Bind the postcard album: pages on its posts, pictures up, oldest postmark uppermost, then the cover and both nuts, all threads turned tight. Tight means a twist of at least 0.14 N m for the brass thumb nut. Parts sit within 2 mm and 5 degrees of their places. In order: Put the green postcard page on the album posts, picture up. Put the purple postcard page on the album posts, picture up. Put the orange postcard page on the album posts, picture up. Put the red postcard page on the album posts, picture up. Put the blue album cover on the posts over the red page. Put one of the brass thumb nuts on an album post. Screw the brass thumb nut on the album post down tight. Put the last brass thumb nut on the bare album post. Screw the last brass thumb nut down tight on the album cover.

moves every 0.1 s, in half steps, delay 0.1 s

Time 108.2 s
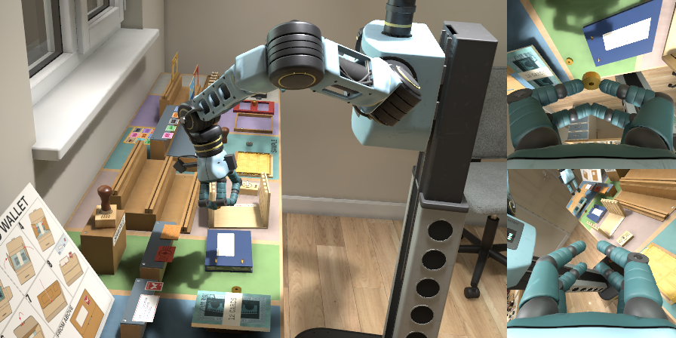C525 R528626676482545413438564546014t518485631i519515631m481515631r481485631e606627703 L494657537529595491530500595016t519516608i519484608m481494607r481505607e521560496

L502498498 B500500500
L500494486500498500500
L492486461500490500500
L487472424500482500500
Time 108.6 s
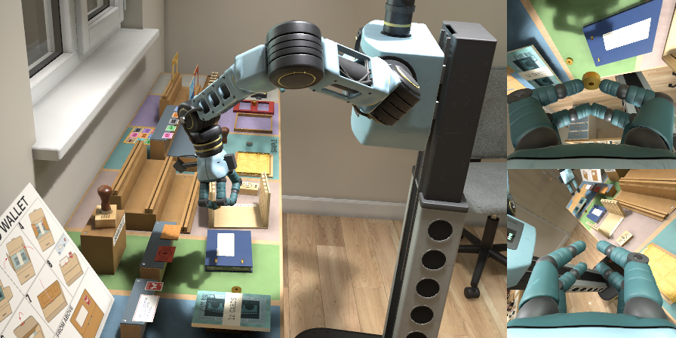C525 R528626676482545412438564546014t518485631i519515631m481515631r481485631e606627702 L493656537529595491530500596016t519516608i519484608m481494607r481505607e521560496

L485460384500470500500
L493452348500460498500
L511454332502452498500e601520411
L535468339502448496500e608536414
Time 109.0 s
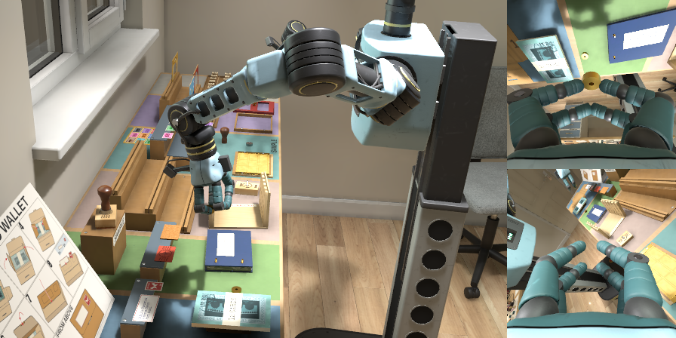C525 R528626676482545412438564545014t518485631i519515631m481515631r481485631e606628702 L491651520530595496515500599016t519516608i519484608m481494607r481505607e530561485

L554488365500450496500e608558422
L561512406501458494500e598582433
L556530448500468496500e578600449
L546540485500480496500e556596466
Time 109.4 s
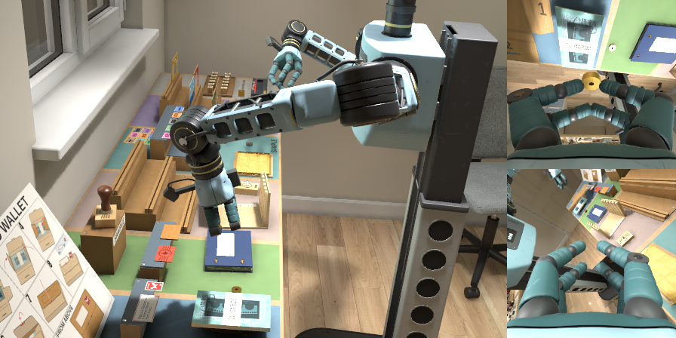C525 R528626676482545412438564546014t518485631i519515631m481515631r481485631e606628703 L497647497531595507486497599016t519516608i519484608m481494607r481505607e549569471

L534544516500488496500e530590481
L525546541500496496500
L516542558500502498500e494586501
L507536563500508498500e487584507
